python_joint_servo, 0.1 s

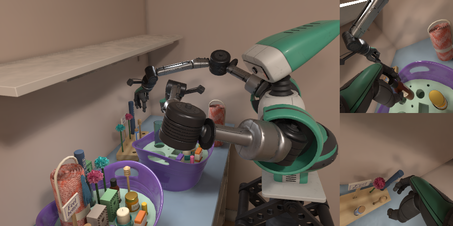R joints 124 26 -125 67 84 -72 81, 678 -235 224, 0 0 -100, 76 -65 0, 48, tips 15 15 125, 24 78 126, 6 78 126, -10 40 66, -22 39 60. L joints 118 35 -98 112 92 -44 24, 447 -71 257, 6 -15 -99, -51 85 -16, 25, tips 14 -25 124, 24 -65 126, 7 -65 125, -10 -43 56, -22 -41 51. Torso joints 250. Base. Camera 135 889 684, 30 -88 -37, -95 -32 -2
right.servo_j([2.159, 0.451, -2.175, 1.175, 1.460, -1.251, 1.411])
right.gripper.move(0.048)
right.move_thumb(0.015, 0.015, 0.125)
right.move_index(0.024, 0.078, 0.126)
right.move_middle(0.006, 0.078, 0.126)
right.move_ring(-0.010, 0.040, 0.066)
right.move_little(-0.022, 0.039, 0.060)
left.servo_j([2.052, 0.612, -1.705, 1.952, 1.608, -0.760, 0.412])
left.gripper.move(0.025)
left.move_thumb(0.014, -0.025, 0.124)
left.move_index(0.024, -0.065, 0.126)
left.move_middle(0.007, -0.065, 0.125)
left.move_ring(-0.010, -0.043, 0.056)
left.move_little(-0.022, -0.041, 0.051)
torso.move(0.250)
base.move(0.000, 0.000, 0.000)

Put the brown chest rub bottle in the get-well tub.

right.servo_j([2.156, 0.449, -2.176, 1.173, 1.460, -1.250, 1.412])
right.move_index(0.024, 0.077, 0.126)
right.move_little(-0.021, 0.039, 0.060)
left.servo_j([2.041, 0.563, -1.731, 1.963, 1.544, -0.728, 0.487])
left.gripper.move(0.010)
left.move_thumb(0.016, -0.043, 0.119)
left.move_index(0.022, -0.054, 0.123)
left.move_middle(0.007, -0.059, 0.123)
left.move_ring(-0.010, -0.043, 0.055)
left.move_little(-0.021, -0.041, 0.052)
